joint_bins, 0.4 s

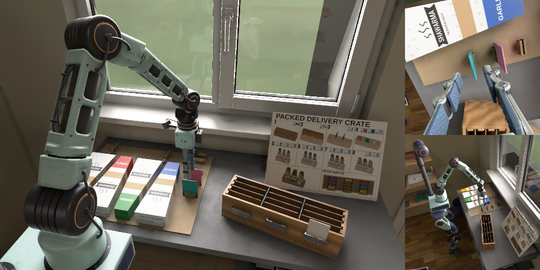R joints 1 32 -23 109 18 43 56, 468 -154 148, 0 0 -100, 100 0 0, 41. Torso joints 382. Base. Camera -342 -384 846, 82 18 -55, 21 -98 -1

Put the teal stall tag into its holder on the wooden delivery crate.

132 139 133 130 134 115 123 44 128 128 128 128
